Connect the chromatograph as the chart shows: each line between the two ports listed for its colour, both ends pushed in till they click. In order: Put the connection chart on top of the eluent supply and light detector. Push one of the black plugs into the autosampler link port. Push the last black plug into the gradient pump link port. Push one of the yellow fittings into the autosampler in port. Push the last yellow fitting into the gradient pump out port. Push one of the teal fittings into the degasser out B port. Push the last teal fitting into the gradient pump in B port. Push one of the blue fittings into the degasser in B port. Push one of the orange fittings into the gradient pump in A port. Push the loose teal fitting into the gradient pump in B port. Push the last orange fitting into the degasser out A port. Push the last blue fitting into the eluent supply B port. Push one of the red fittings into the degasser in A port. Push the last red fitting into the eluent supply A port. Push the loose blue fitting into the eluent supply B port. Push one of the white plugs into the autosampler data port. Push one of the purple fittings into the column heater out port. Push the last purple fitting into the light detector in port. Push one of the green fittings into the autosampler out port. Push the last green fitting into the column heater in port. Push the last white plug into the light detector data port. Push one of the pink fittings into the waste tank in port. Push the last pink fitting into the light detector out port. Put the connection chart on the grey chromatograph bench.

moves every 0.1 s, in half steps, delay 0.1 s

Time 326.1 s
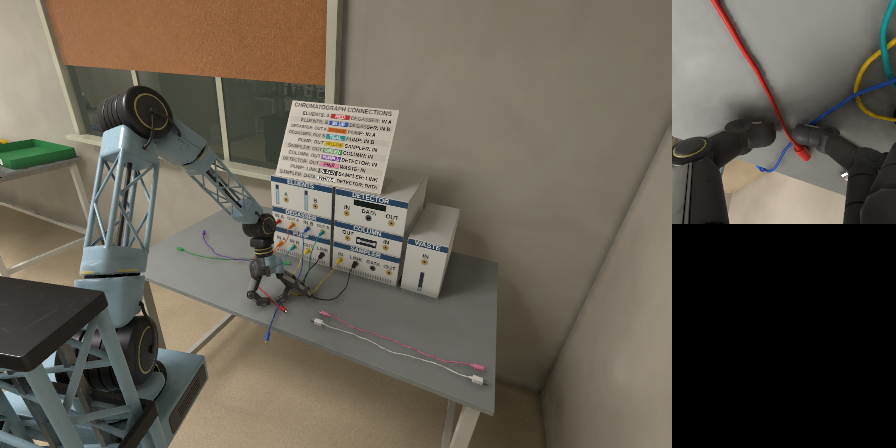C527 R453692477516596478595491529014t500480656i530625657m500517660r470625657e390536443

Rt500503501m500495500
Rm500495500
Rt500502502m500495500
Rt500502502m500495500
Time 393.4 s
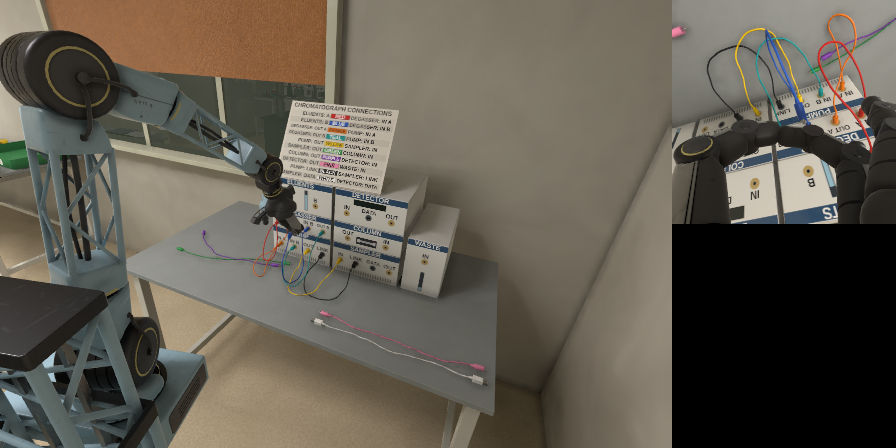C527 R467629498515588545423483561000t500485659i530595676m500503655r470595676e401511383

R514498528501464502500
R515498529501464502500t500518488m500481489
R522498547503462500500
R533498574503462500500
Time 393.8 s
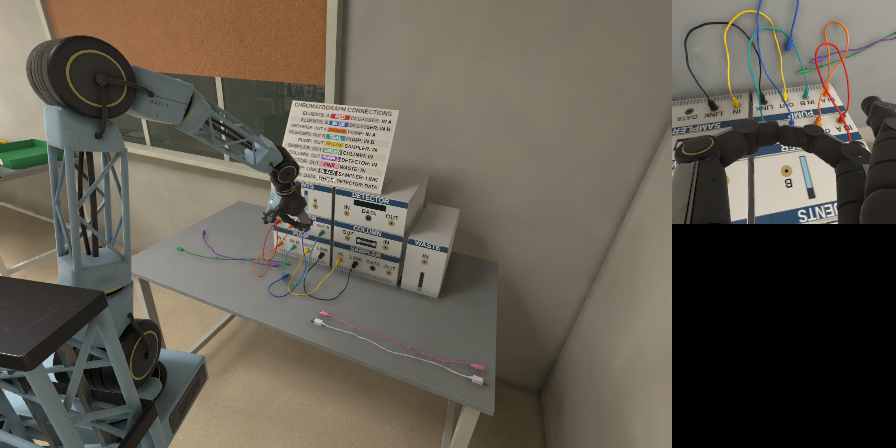C527 R470628505503588548409482538000t500485659i530595676m500503656r470595676e403513394

R540502588501472502500m500480488e539530593
R538502583e537530579
R532500567e527524561
R523500554t500519487e517518546
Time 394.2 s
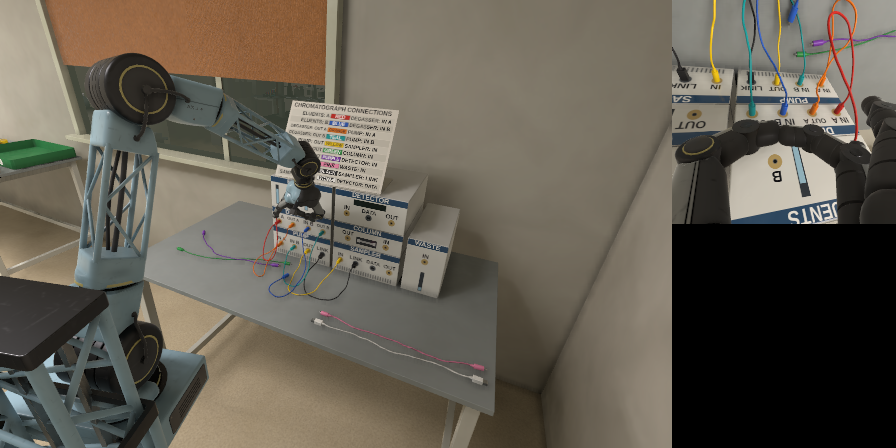C527 R478628522496588547405481527000t500485660i530595676m500503656r470595676e411519412

R513500533e508512527
R506500513
hold
hold
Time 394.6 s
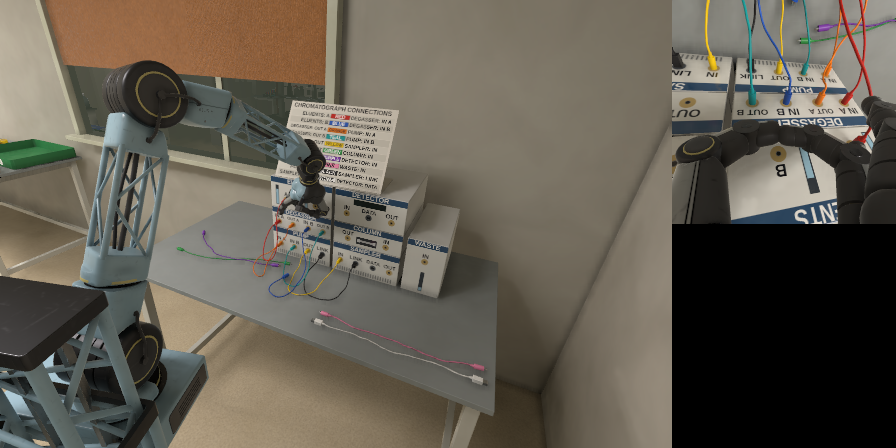C527 R479628527496588548405481527000t500486660i530595676m500503656r470595676e412521416

R499500496
R490500480t500516489i500504499m500484490r500504498
R477502459499498498500t500505495i500514492m500498498r500515492
R463504434t500495497i500521487m500513503r500523486
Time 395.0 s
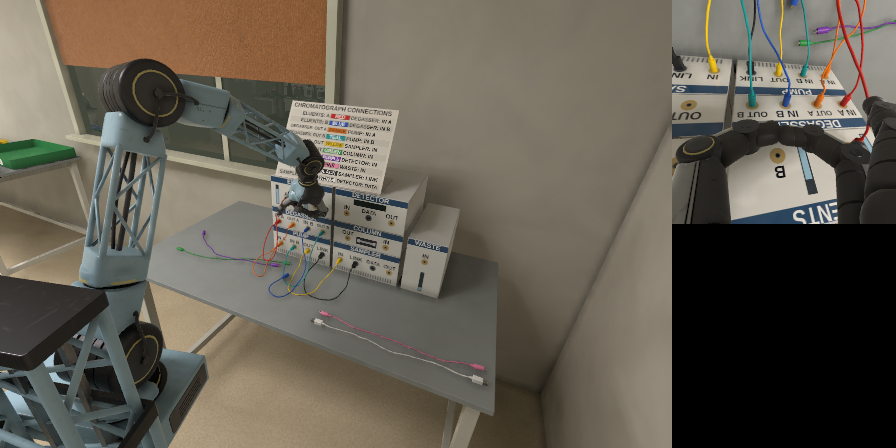C527 R477629523496588548405482526000t500485660i530600674m500503656r470600674e410519412

R456506416497496497500t500491498i500521486m500518504r500520487
R446514401495494497500i500514490r500514490
R437526398492494497500i500509493r500509493
R434554412492494497500t500498500i500506495
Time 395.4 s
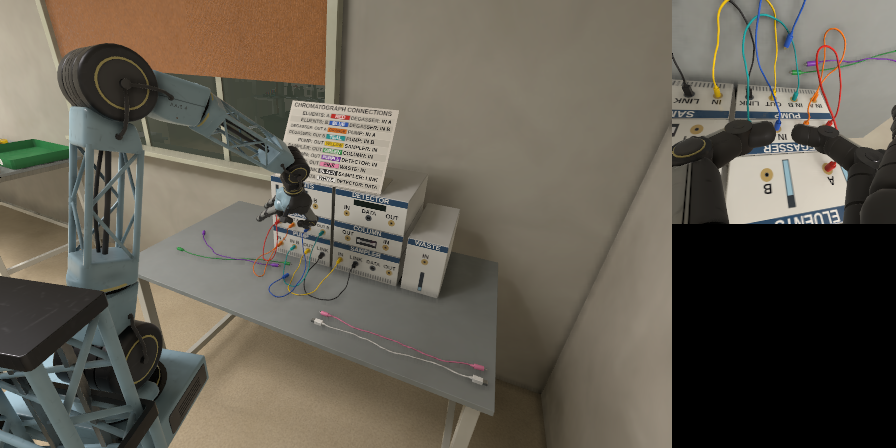C527 R466632503497589546404485524019t500478658i530621660m500520660r470622659e405513394

R434580433493494495500i500504497
R440602465493494495500
R445612489492494497500r500501499
R457618506492494497500
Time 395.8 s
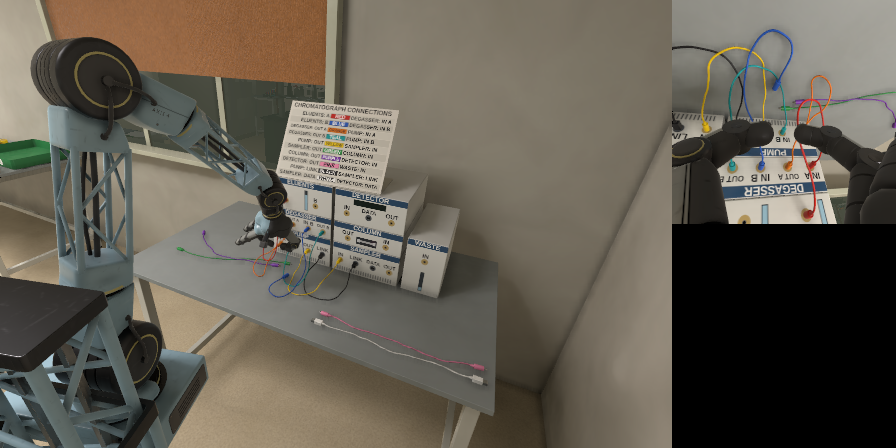C527 R453652494498591542403489520021t500477658i530625657m500521660r470624657e404513395

R469614514495496497500e514526592
R483598517497498497500
R493580522
R499560520
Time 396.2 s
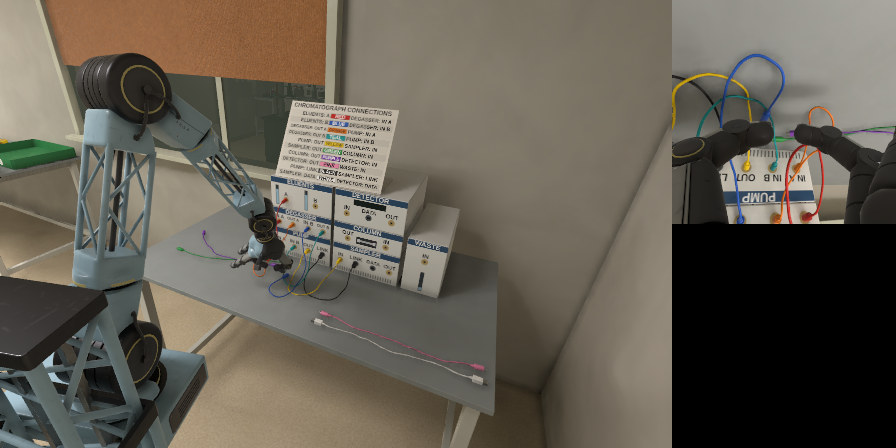C527 R449674498499592539402491518021t500477658i530625657m500521660r470625657e409519413

R500542516
R502522509
hold
R500498500
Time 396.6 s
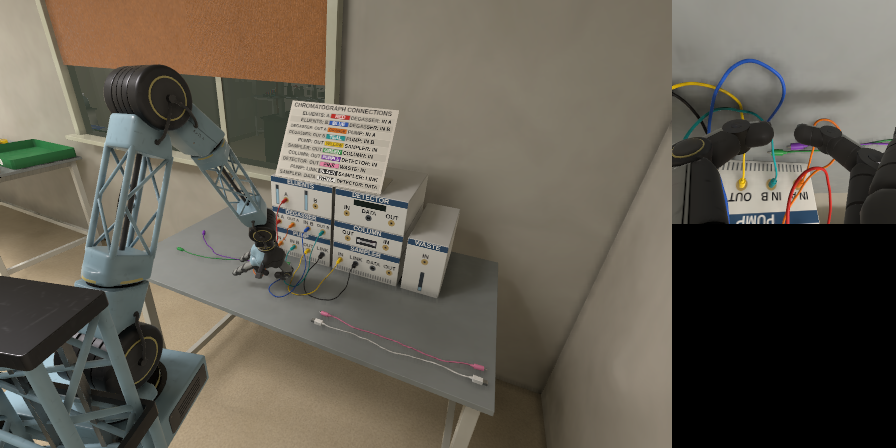C527 R449680500499592539402491518021t500477658i530625657m500521660r470625657e413522418

hold
hold
hold
R500518503
R500538506498502501500
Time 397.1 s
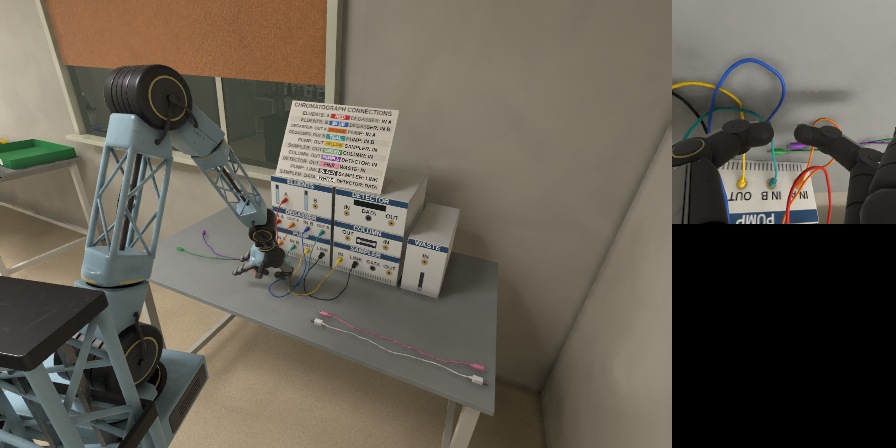C527 R449680500499592539402491518021t500477658i530625657m500521660r470625657e413522418

R501550504e543522528
R498548504e557522519
R500540500e557520511
R500528500500500500500e546514504
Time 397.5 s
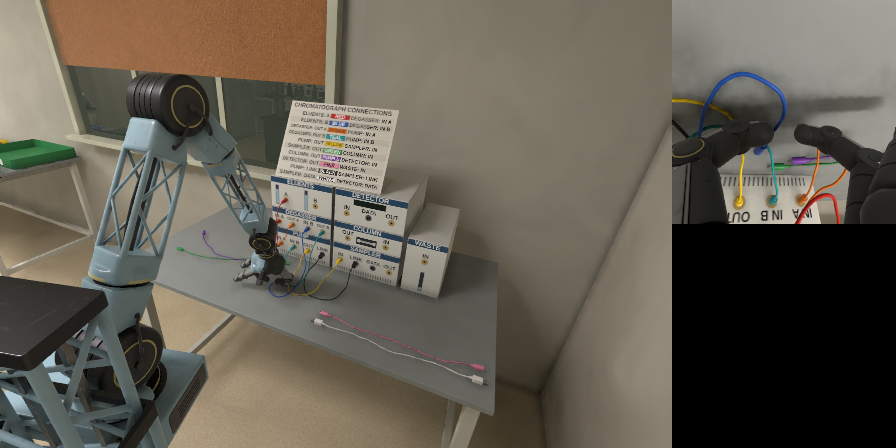C527 R449690501499592538402491519021t500477658i530625657m500521660r470625657e423527423

R500514500e528508499
Re514504501
R497506500t500498502
Rt500497503
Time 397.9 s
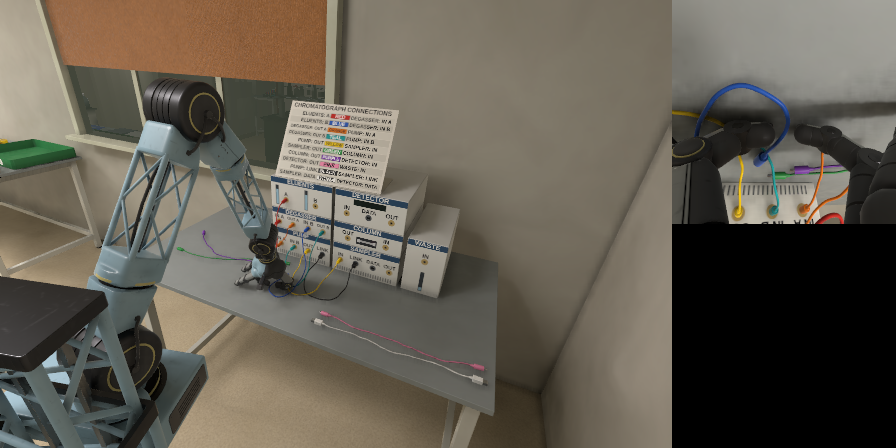C527 R449692501500592538402492519019t500479656i530625657m500521660r470625657e426527423

Rt500499503m500498500
R496506501t500503502m500495500e511504498
R494506502e516504497
Rm500495500e514504498
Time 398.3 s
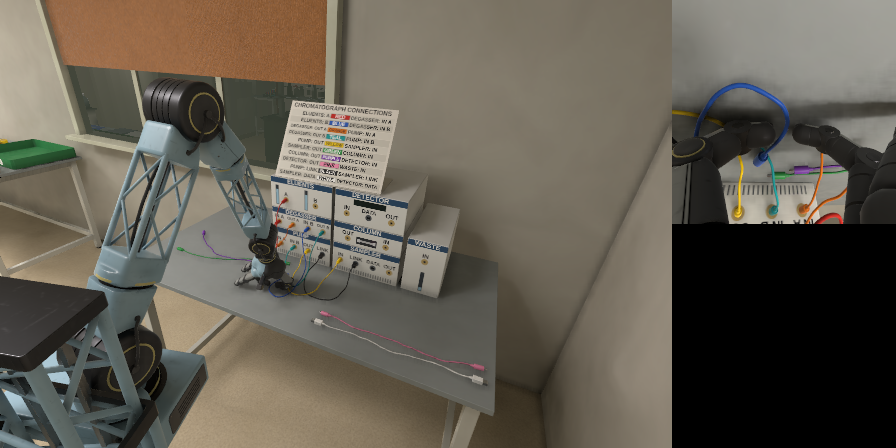C527 R449692501500592538402492519014t500481656i530625657m500517660r470625657e426527423

Rt500502502m500495500
Rm500495500
R496504501t500502502m500495500
R493496495t500502502m500495500
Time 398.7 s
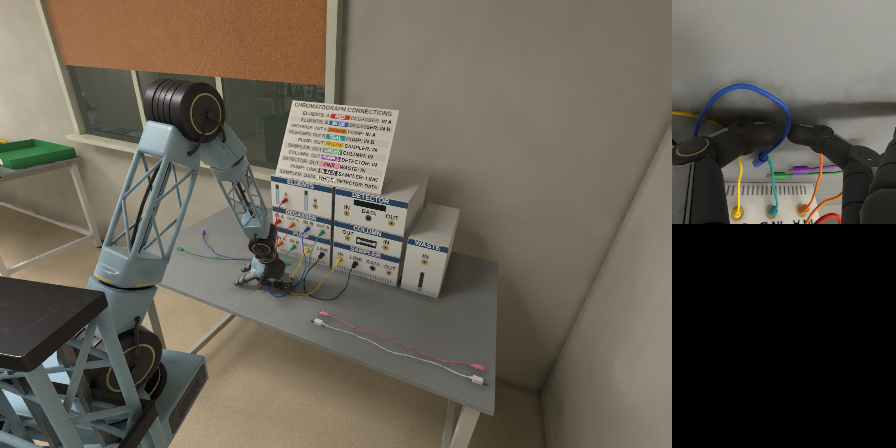C527 R449692501500592538402492519006t500483656i530625657m500512660r470625657e427527423

R491486489t500503502m500495500
R490482477t500504501m500495500
R488484465t500505500m500495500
R486494459t500505500m500495500
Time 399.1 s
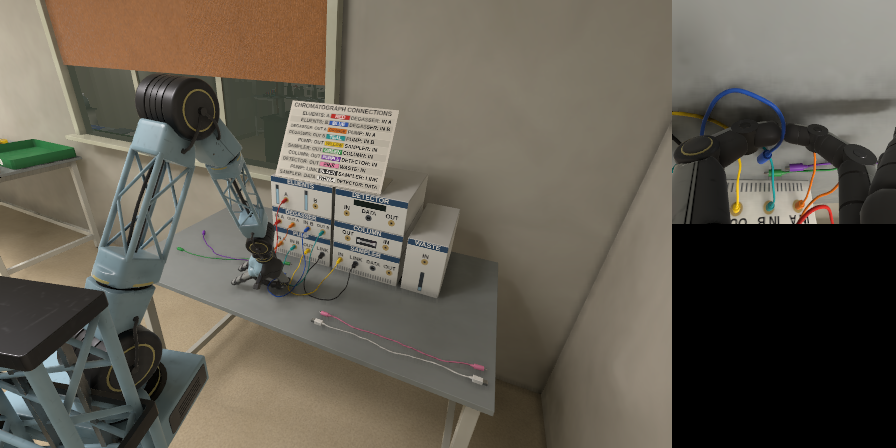C527 R446689497499592538402491519000t500486659i530625657m500508661r470625657e425525418

R487498464t500501499m500498499
R490502477t500507495i500497502m500488492r500496503
R496502490t500514491i500494505m500478485r500493506
R499502498t500517489i500493506m500473480r500492506
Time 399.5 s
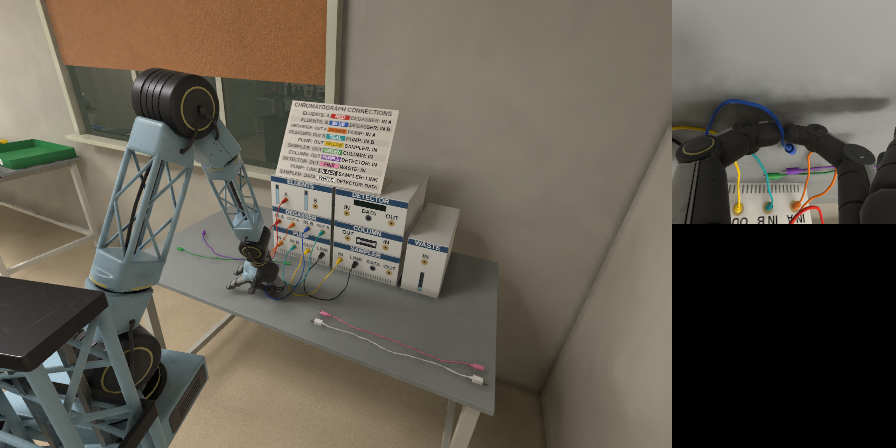C527 R444689491499592538402491519000t500487658i530622659m500507660r470621660e427523414

Ri500492506r500492506
Ri500492506m500475482r500492506
Ri500492506m500477483r500492505
Ri500492505r500492505
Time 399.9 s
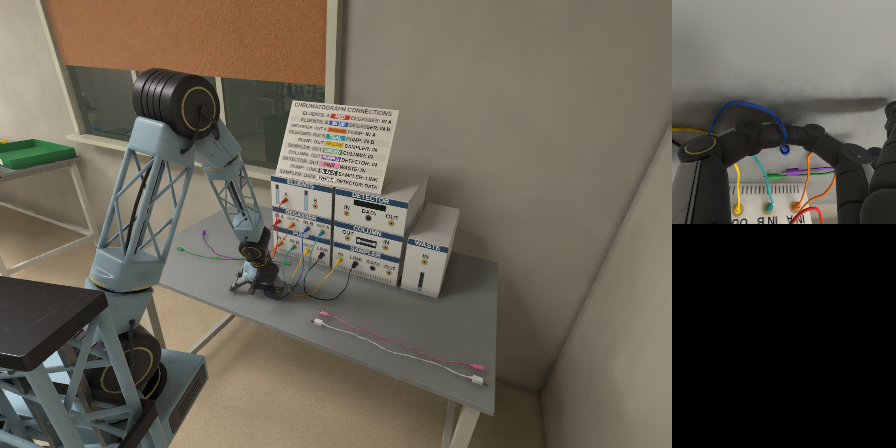C527 R444689491499592538402491519000t500489656i530612667m500504659r470611667e427523414

Ri500492505r500492505
Ri500492505r500492505
Ri500492505r500492504
Ri500493504r500491504
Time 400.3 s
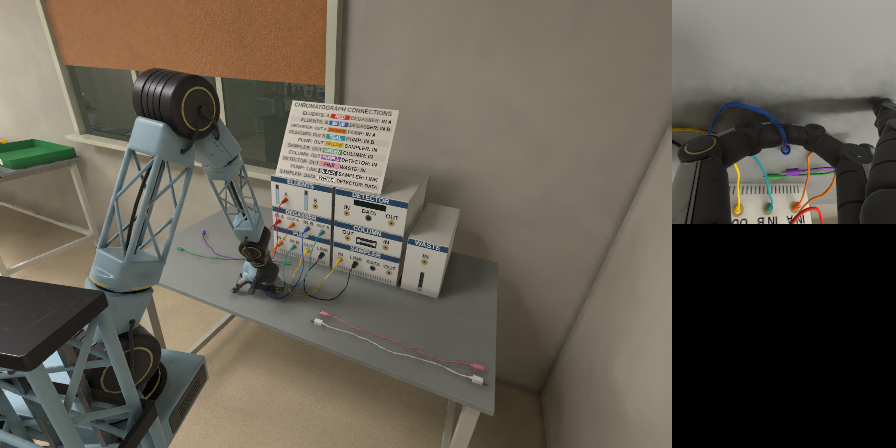C527 R444689491499592538402491519000t500489656i530604672m500505660r470601673e427523414

R498500501500502500500t500513492i500497502m500477483r500495503
R500504506500504500500t500506496i500503498m500488490r500507497
R502508509499506498500t500494501i500515490m500505498r500520488
Rt500488502i500515490m500515500r500522486
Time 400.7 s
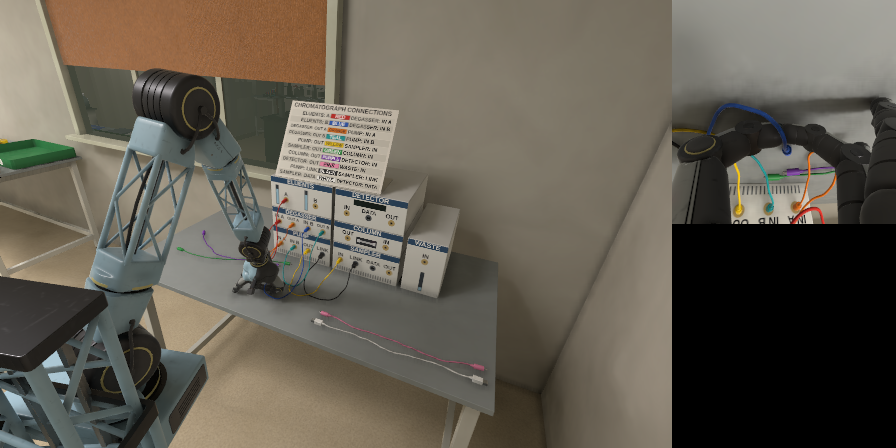C527 R445690492500593538403491522000t500488656i530607670m500506659r470606671e427524415

R500502506502502499500i500512491r500516489
R501496507502502499500i500511491r500510492
R503496513r500505495
Rm500502500
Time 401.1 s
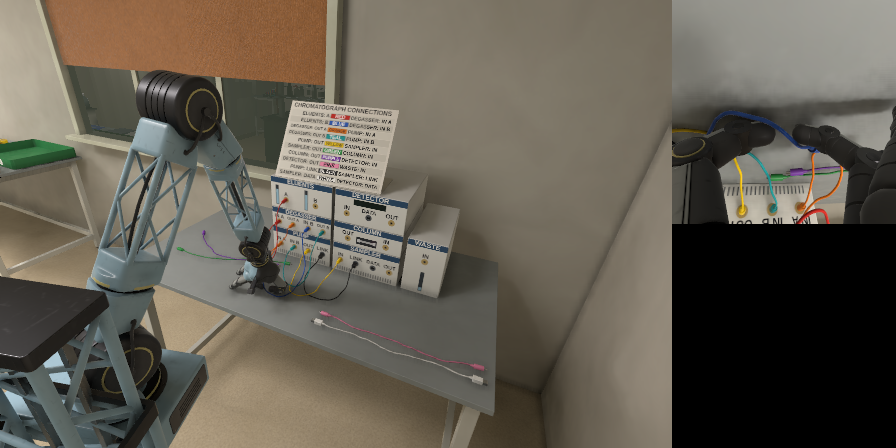C527 R445690494501592538403491523019t500478658i530623658m500520660r470623659e426524416

Rt500499500
R503500497500502500500
hold
hold
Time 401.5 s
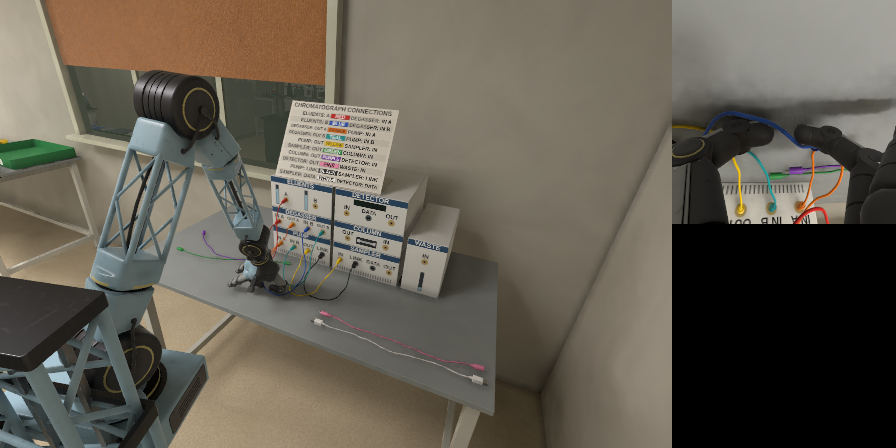C527 R445690495501592538403491524021t500477658i530625657m500521660r470624657e426524416

hold
R496482511500496500500e479494500
R493468522500488500500e465488496
R483468529500474500500e480494496
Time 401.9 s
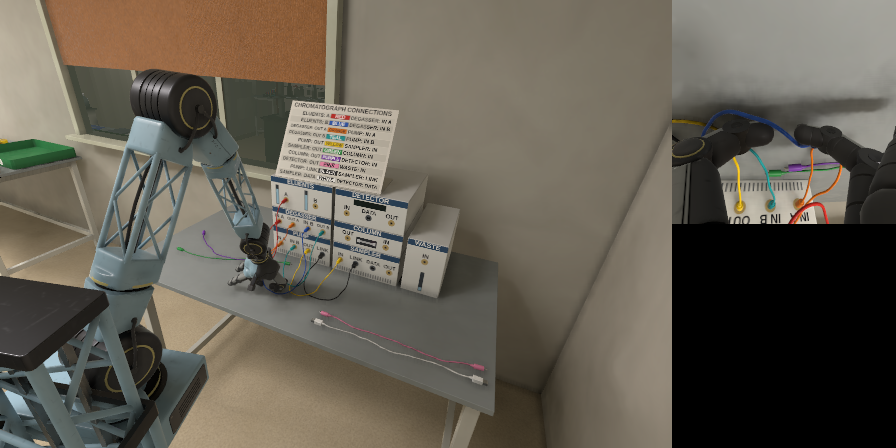C527 R444686497500592538402491520021t500477658i530625657m500521660r470624657e422523416

R477480531500460500500e510502496
R475490530501456502500e531508499
R477494525501460502500e534510502
R482496521501468502500e524508506
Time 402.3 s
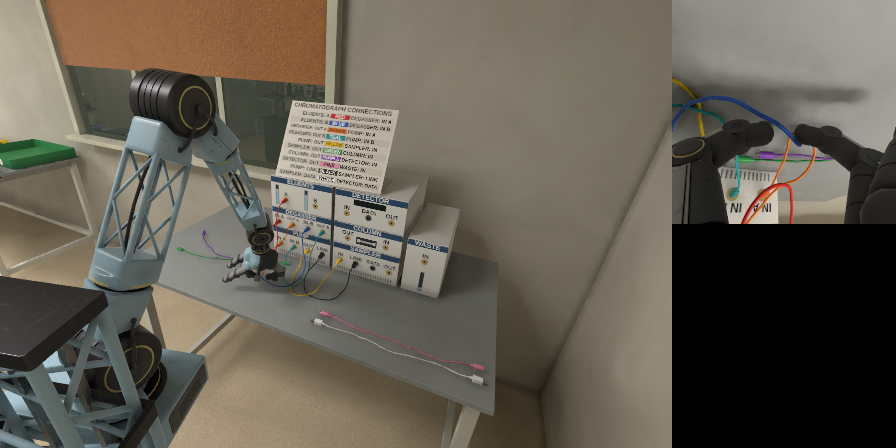C527 R439683503489592537401492491021t500477658i530625657m500521660r470624657e426524416

R486498515498478501500e515508508
R492500509500488500500e510504505
Re504502502
hold
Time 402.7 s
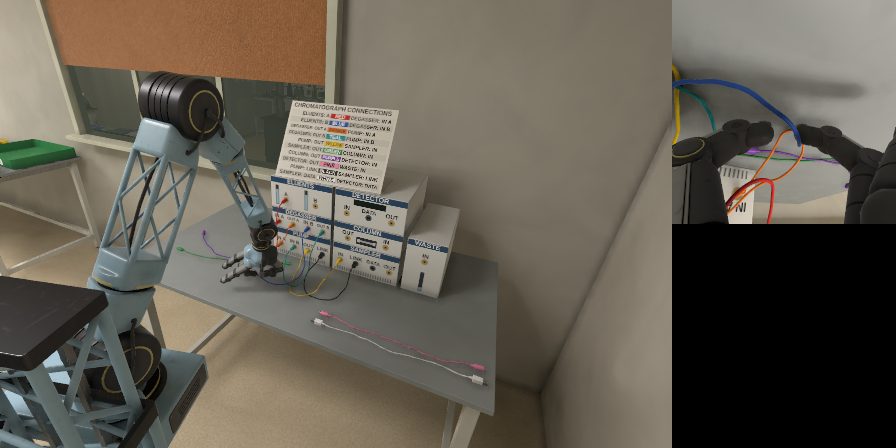C527 R437683505485592535402492480021t500477658i530625657m500521660r470624657e428525417

hold
hold
Rt500501500m500499500
Rt500505500m500496500
Rm500495500
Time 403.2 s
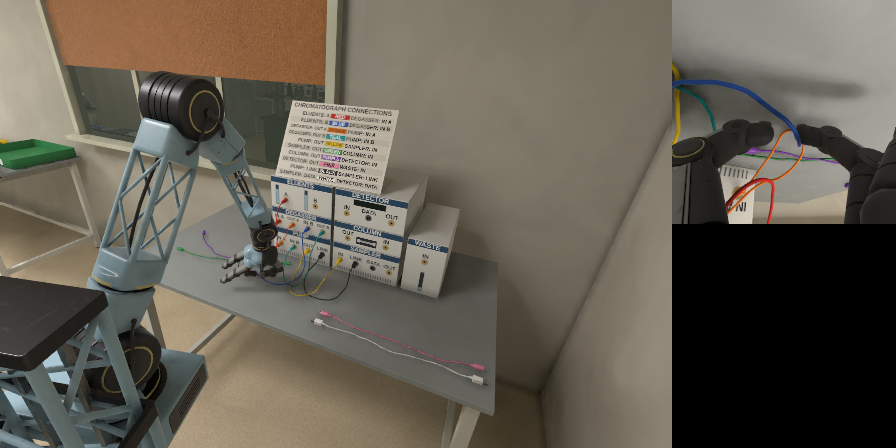C527 R437683505485592535402492480019t500478658i530625657m500520660r470624657e428525417

Rt500504500m500495500
Rt500503500m500495500
Rt500503500m500495500
Rt500503500m500495500
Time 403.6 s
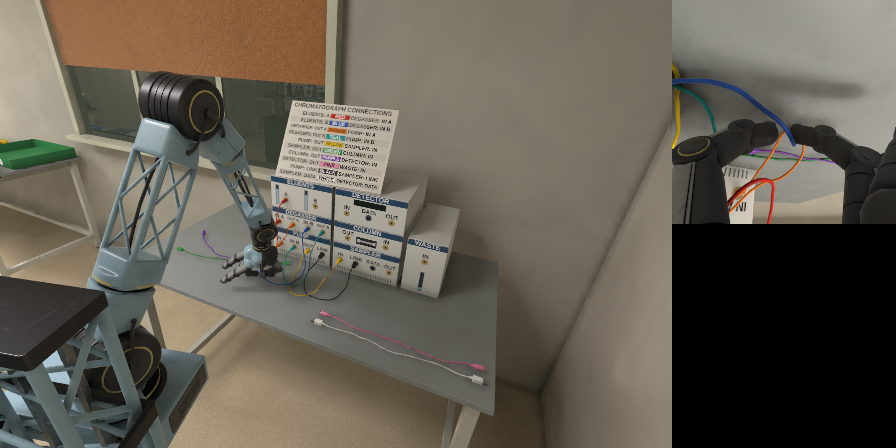C527 R437683505485592535402492480008t500483658i530625657m500514660r470624657e428525417

Rt500504500m500495500
Rt500504500m500495500
Rt500504500m500495500
Rt500505500m500495500
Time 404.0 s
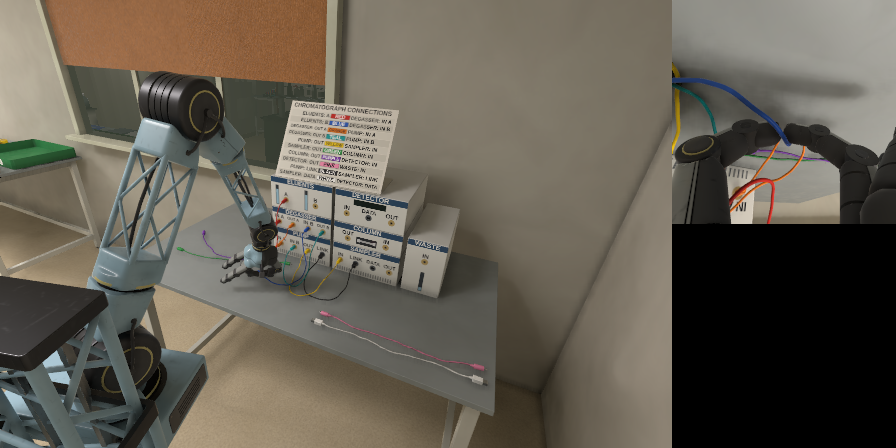C527 R437683505485592535402492480000t500487658i530625657m500508660r470624657e428525417

Rt500505500m500495500
Rt500505499m500495499
R499502490496500501500t500506499
R500506479491502502500t500506498e499500498
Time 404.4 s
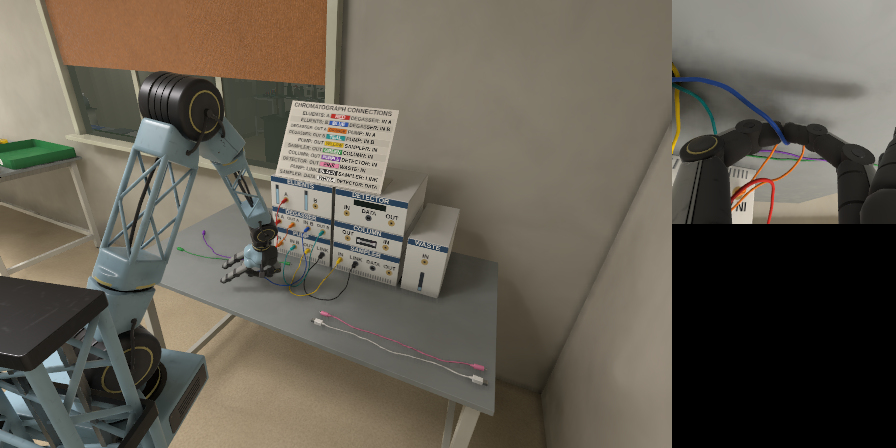C527 R437684504485593534402491480000t500489660i530625657m500508662r470624657e428525417

R501508467487506503500t500504498m500497498e496498498
R503510460484506503500t500505496i500498501m500491494r500498502
R500516463484504503500t500510493i500495504m500482489r500496504
R498524467487504503500t500515489i500493506m500474482r500493506
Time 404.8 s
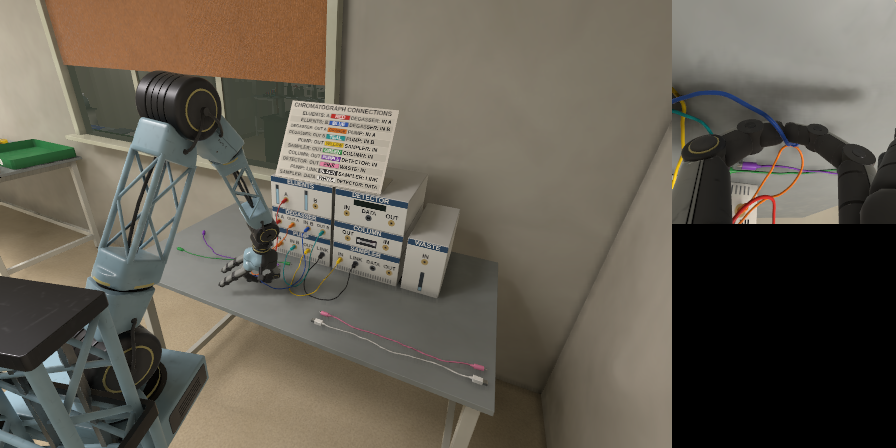C527 R437686496483595526402487485000t500490659i530622659m500507662r470623658e426525418

R500528476491504502500t500517488i500492506m500472479r500492506
R501526486i500492506r500492506
R500518494i500492506r500492506
Ri500492505r500492505
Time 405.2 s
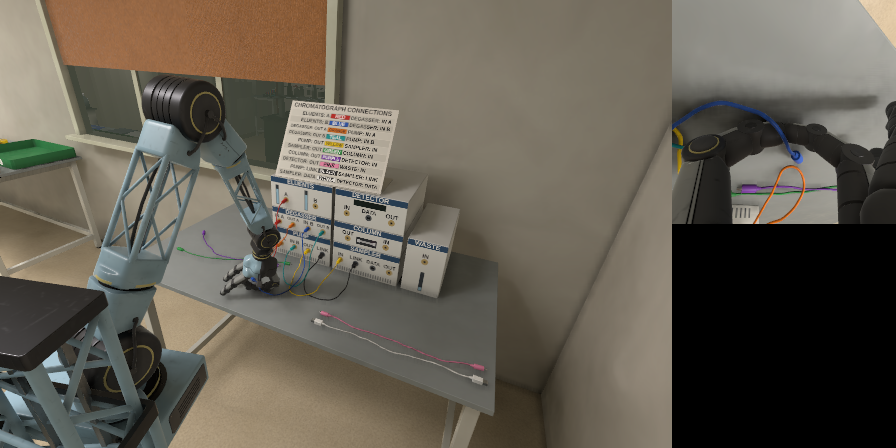C527 R437691493483596522402485487000t500491658i530613666m500507661r470613666e428527420

Ri500492505r500492505
Ri500492505r500492505
Ri500492505r500492505
Ri500492504r500492504
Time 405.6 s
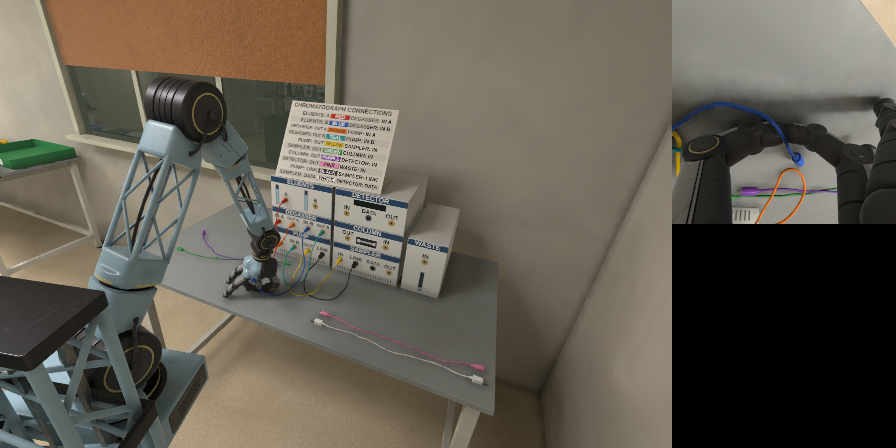C527 R437691493483596522402485487000t500491658i530603673m500507661r470603672e428527420

Ri500494503r500492504
Ri500495502r500494503
Ri500495502
Ri500495502
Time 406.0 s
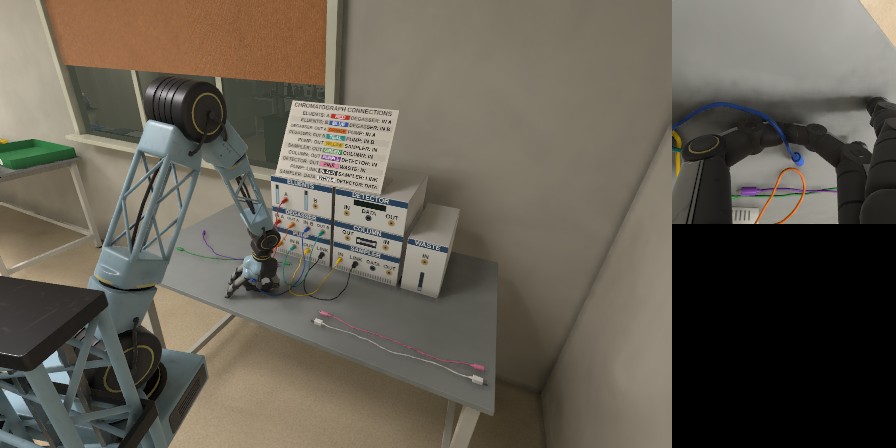C527 R437691493482596522402485487000t500491658i530598675m500507661r470595676e428527420

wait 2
Rt500515489i500497501m500474481
Rt500505498i500505498m500487494r500509496
Rt500484509i500517490m500515509r500517491
Rt500472514i500523485m500535513r500520488
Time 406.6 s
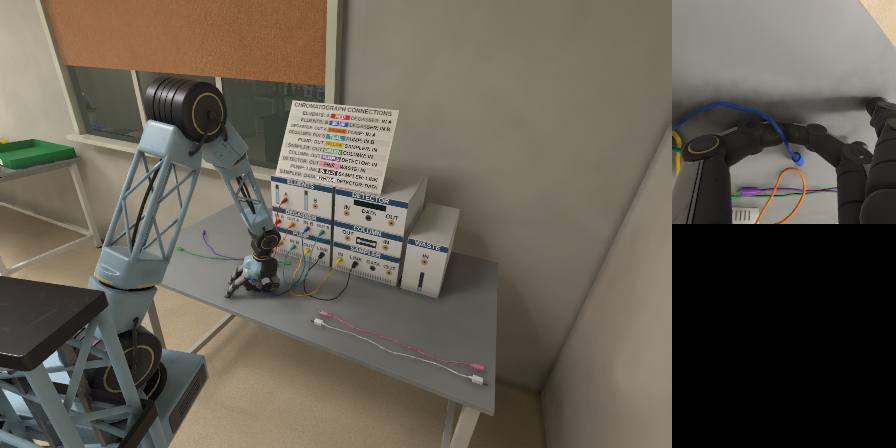C527 R437691493483596522402485487000t500489660i530604672m500508663r470604672e428527420

Rt500467512i500519487m500535511r500521484
Rt500467509i500511491m500533507r500512491
Rt500465506i500505496m500522502r500508493
Rt500465505m500508500
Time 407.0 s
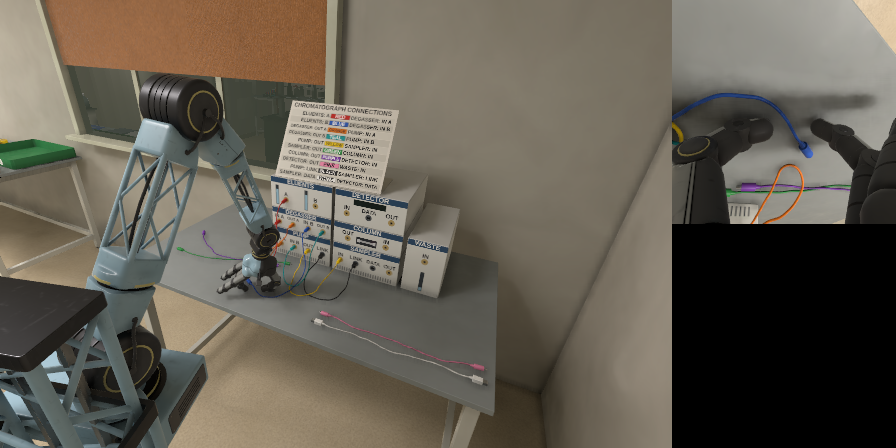C527 R437689493483596522402486487053t500472665i530622660m500548675r470624658e427526419

Rt500468504i500504496m500498500r500501499
Rt500471503i500502498m500494500
Rm500495500
Ri500503497r500504497
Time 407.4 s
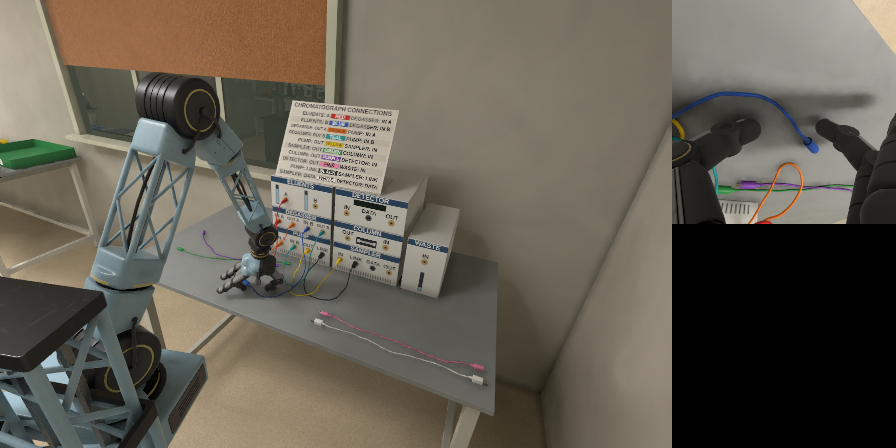C527 R437689493485596523402488487062t500461663i530622659m500546675r470622659e426525419

Rt500479505
Rt500480506m500499500
Rt500480507r500501499
Rt500480508
Rt500480509
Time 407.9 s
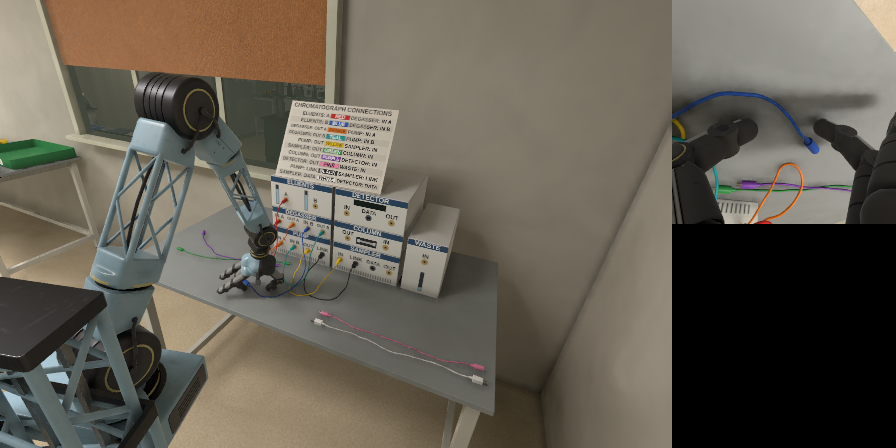C527 R437689493486596523402488487062t500460664i530623659m500545675r470625656e425525419

Rt500480509
hold
R501518502t500479508
R501514502t500478508
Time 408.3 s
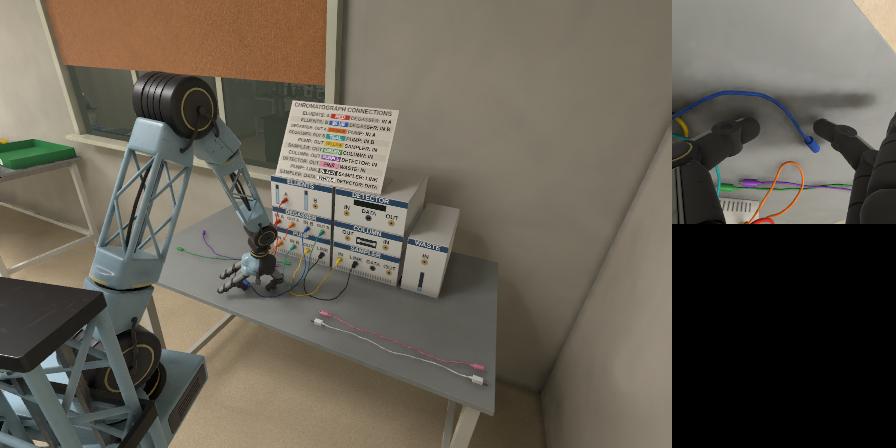C527 R437688493486596523401489487060t500461667i530623659m500545675r470625656e424525419

R501506502
R501502502t500478506
R501506502
hold
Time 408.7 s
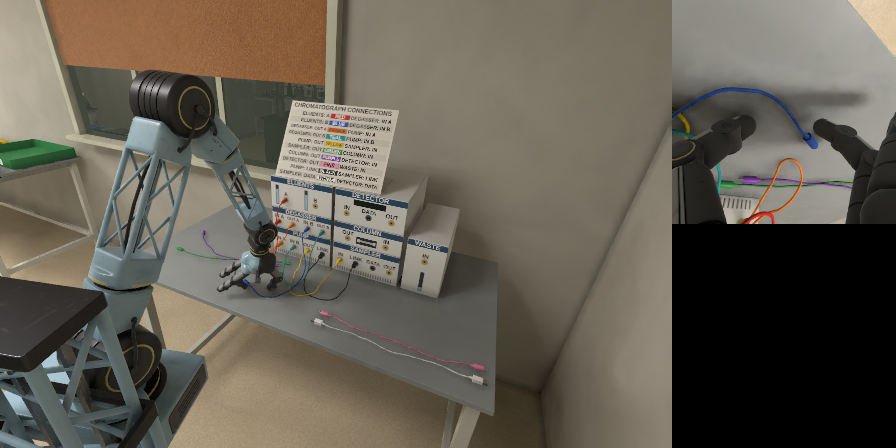C527 R437686493485596523402488487069t500452673i530623659m500545675r470625656e424524417

hold
Rt500489501
R500512500500498506500t500498499i500502498m500498497
R494512505500488506500t500507493m500494492
R486510512501480504500t500511487m500492487
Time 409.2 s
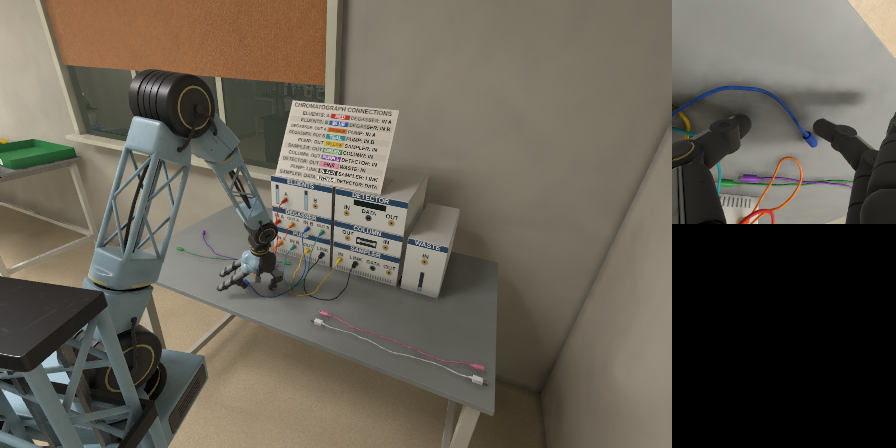C527 R437686493485596523402488486070t500450673i530622659m500543673r470625656e425524418

R481508514503476503500t500514486m500491489
R481500514504474502500t500512490m500491493
R481498514504472502500m500490498
R479498516504472502500m500490499
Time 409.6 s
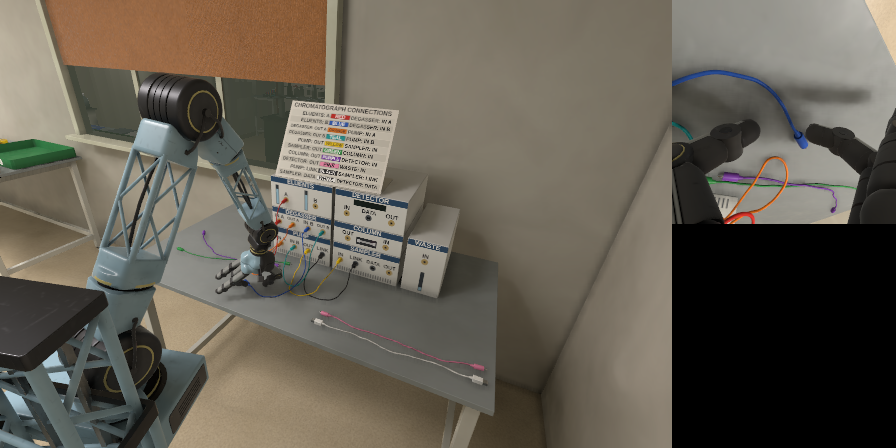C527 R433687496480596521406488468042t500466658i530622660m500531660r470625656e428526419

R481498514504474502500t500503501m500495500
R481498514504476502500t500505502m500495500
R482500513504476502500t500507501m500496500
R485500510503478500500e502504509
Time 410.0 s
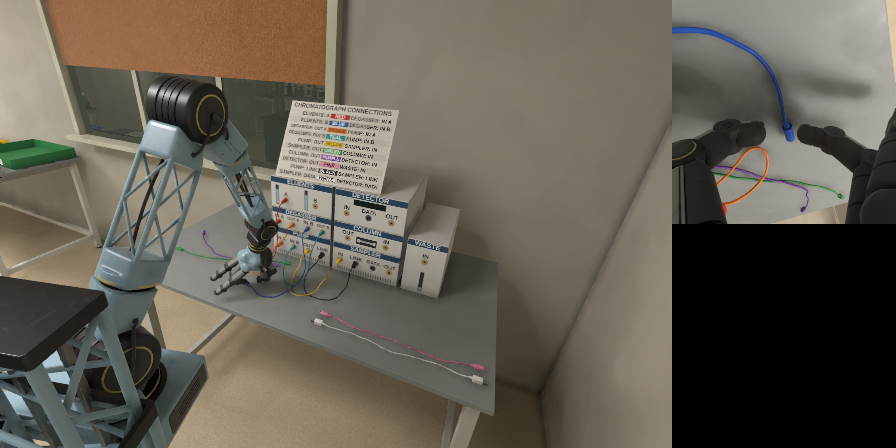C527 R429687499476595520414488450029t500471658i530622660m500523660r470625656e430527420

R490498506503488500500t500504500e497502505
R495500504t500503500
Rt500499500
Rt500501499i500502498m500495498r500497502
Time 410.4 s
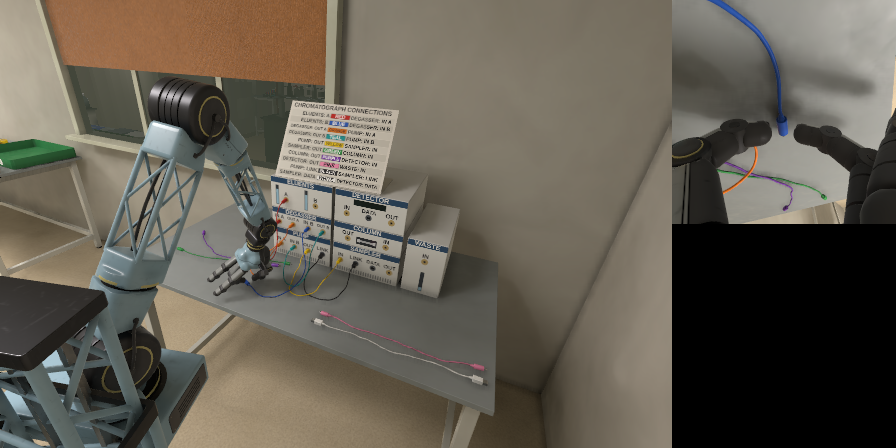C527 R427687500474595519418489444022t500475658i530622660m500520660r470625656e430527421

R500504500t500501500i500503497m500500501r500500501
R500516497500500497500t500502499i500503497m500497499r500500501
R500528497500500494500t500502500i500505496m500502501r500502499e512510514
R499528498e515512514
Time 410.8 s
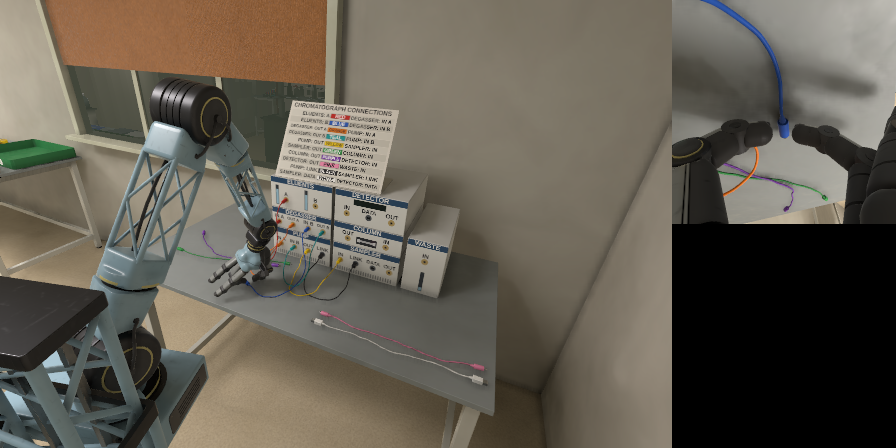C527 R427689500475595519418490444019t500476657i530621661m500518659r470625657e431529423

R500520500
R500512500i500501499
Rt500500501
hold
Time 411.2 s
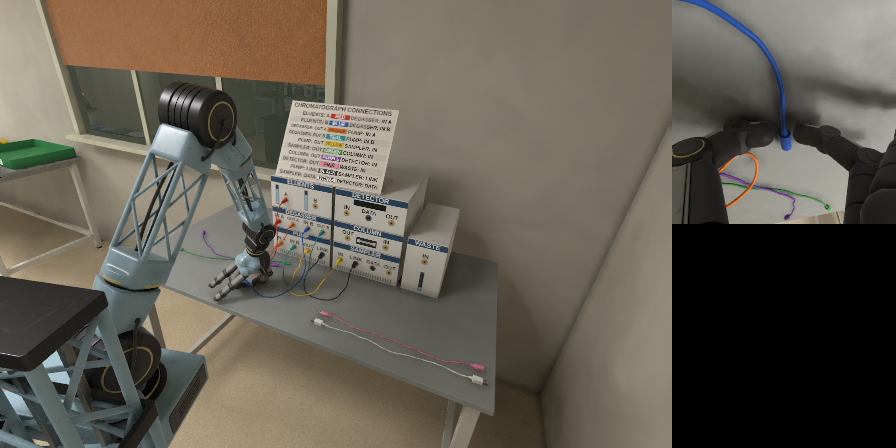C527 R427692500477595520418492444018t500478656i530625657m500520660r470625657e432530424

Rt500499502
Rt500500502m500498500
R496506498t500503502m500495500
R494506500
Rt500503502m500495500
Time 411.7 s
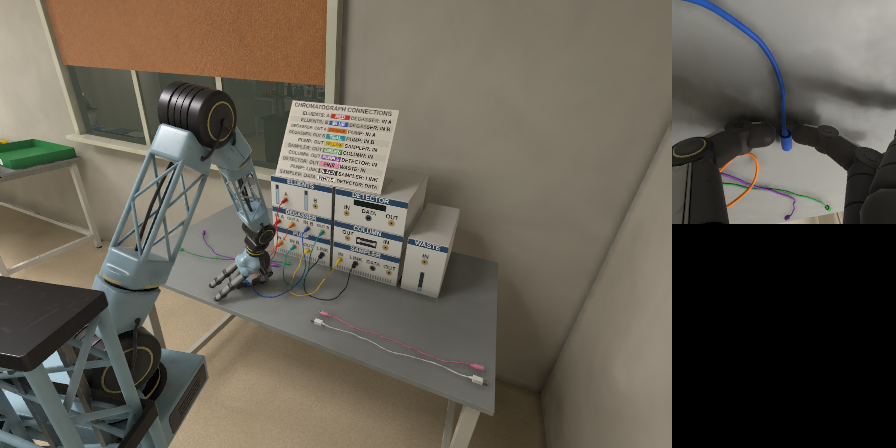C527 R427692500477595520418492444012t500481656i530625657m500516660r470625657e432530424

Rt500502502m500495500
Rt500502502m500495500
R499504498t500502501m500495500
R499498498t500498501m500499500
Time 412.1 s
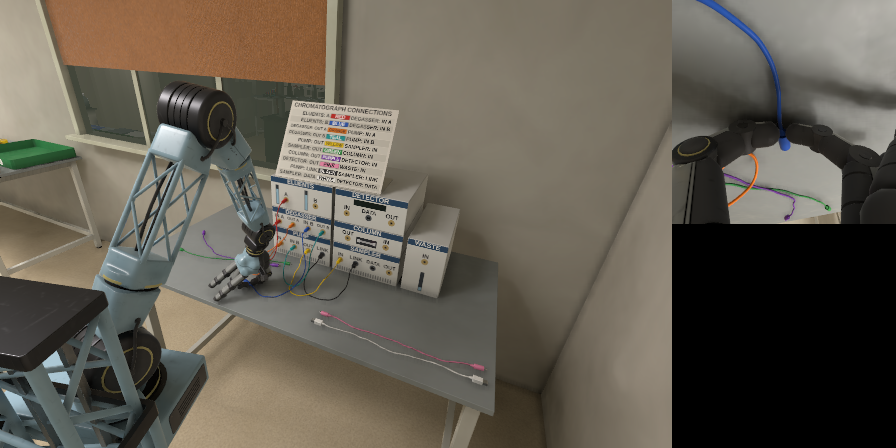C527 R427692500477595520418492444005t500483657i530625657m500511661r470625657e432530424

R499490498t500504498i500497503m500490494r500498502
R499482498t500510494i500493506m500482488r500494505
R500478500t500512493i500493506m500481488r500491507
R500474500t500508496i500492506m500489494r500492506
